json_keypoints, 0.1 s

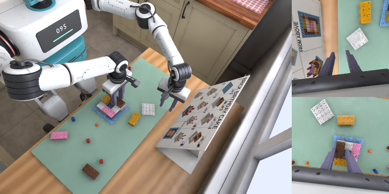R 417 8 72, 0 0 -100, -7 -100 0, 36. L 619 132 58, 0 0 -100, -100 -10 0, 40. Base. Camera 723 -365 866, -22 50 -84, 82 56 12
{"right": {"points": [417.3, 8.4, 191.9, 419.1, 36.0, 71.9, 415.4, -19.3, 71.9]}, "left": {"points": [619.0, 132.0, 178.4, 589.1, 129.0, 58.5, 648.3, 134.8, 58.4]}, "base": [0.0, 0.0, 0.000]}

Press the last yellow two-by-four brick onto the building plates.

{"right": {"points": [426.5, -13.4, 205.7, 428.2, 16.3, 85.7, 424.7, -43.1, 85.7]}, "base": [-0.1, 0.0, 0.000]}
